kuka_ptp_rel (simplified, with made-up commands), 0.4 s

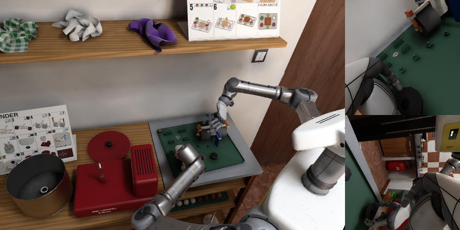R joints 42 71 -43 98 137 -74 -141, 566 -277 1019, 39 63 -67, -83 55 4, 31, tips 13 18 134, 16 84 135, 7 47 80, -11 43 71. L joints 47 17 -73 97 20 -67 54, 570 -114 857, 0 0 -100, -81 59 0, 40, tips 12 -13 134, 16 -88 135, 7 -49 68, -11 -47 60. Torso joints 808. Base. Camera 96 530 1915, 49 -55 -67, -70 -71 7

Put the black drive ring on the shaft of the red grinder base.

R: GRIP(31.0)
L: PTP_REL {A1 1.45, A2 1.59, A3 1.76, A4 4.31, A5 2.21, A6 -3.55, A7 -0.22}
L: GRIP(24.6)
